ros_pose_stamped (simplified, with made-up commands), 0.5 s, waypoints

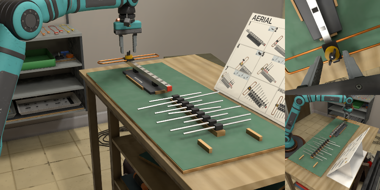R 777 416 101, -1 -1 -100, -98 18 0, 43. Base. Camera 145 -1099 502, 39 85 -35, 91 -42 -3
pose: {position: {x: 0.7772, y: 0.4162, z: 0.1013}, orientation: {x: 0.642, y: -0.767, z: 0.001, w: 0.005}}
gripper: {position: 0.0431}
base: {forward: 0.0000, left: 0.0000, turn_left: 0.000}

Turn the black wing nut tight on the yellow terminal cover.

pose: {position: {x: 0.7775, y: 0.4162, z: 0.1009}, orientation: {x: 0.976, y: -0.217, z: 0.002, w: 0.001}}
base: {forward: 0.0001, left: 0.0001, turn_left: 0.000}
